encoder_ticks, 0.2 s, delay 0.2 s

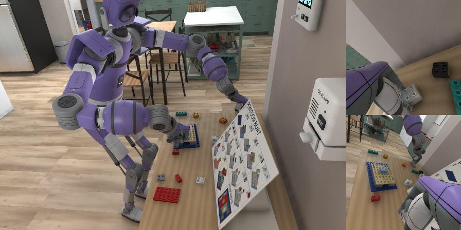R joints 80 70 -63 100 107 -60 -50, 455 -260 134, -7 3 -100, 35 94 0, 0, tips 21 44 80, 17 48 124, 6 43 74, -10 40 66. L joints 104 28 -111 69 45 -60 101, 640 215 20, 0 0 -100, -82 -58 0, 16, tips 15 -24 124, 15 -65 126, 7 -44 67, -10 -40 59. Torso joints 416. Base. Camera 789 -979 761, -37 77 -52, 92 39 -7
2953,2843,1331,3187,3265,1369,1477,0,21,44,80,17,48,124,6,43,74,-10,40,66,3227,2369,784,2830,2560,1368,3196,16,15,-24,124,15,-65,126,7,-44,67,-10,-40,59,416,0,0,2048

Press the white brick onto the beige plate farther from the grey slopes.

2953,2844,1331,3187,3266,1368,1478,0,21,45,81,17,49,125,6,43,75,-10,40,66,3287,2390,772,2913,2580,1345,3168,1,16,-41,120,18,-46,119,7,-44,63,-10,-41,57,415,0,0,2048
